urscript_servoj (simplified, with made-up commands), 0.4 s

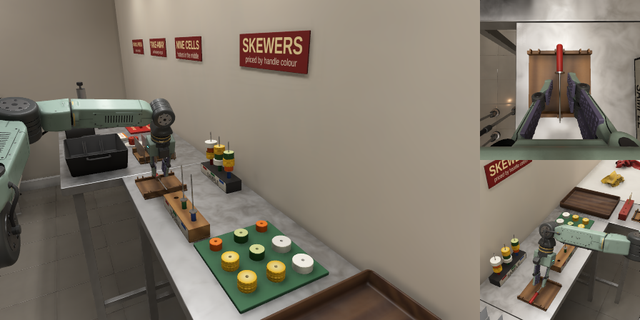R joints -83 108 96 88 96 85 -92, 669 450 68, 3 41 -91, 100 -7 0, 26. Torso joints 586. Camera 359 -573 489, 50 79 -35, 84 -54 0
servoj([-1.4528, 1.8922, 1.6792, 1.5411, 1.6676, 1.4805, -1.5996])
rq_move(200)
set_torso([0.586])

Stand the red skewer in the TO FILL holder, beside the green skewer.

servoj([-1.4473, 1.8627, 1.7100, 1.5518, 1.6978, 1.4564, -1.6305])
